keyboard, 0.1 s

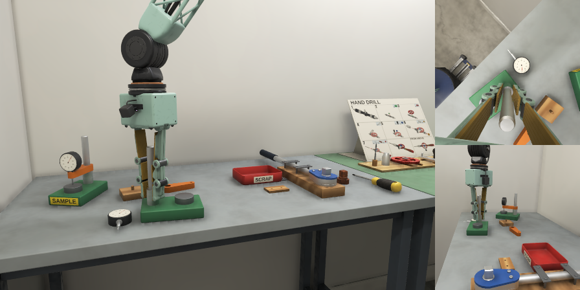R -167 247 756, 0 100 0, -81 0 58, 29. Camera 317, 0 18 98, 100 1 0

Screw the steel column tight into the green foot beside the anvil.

> e9 x29
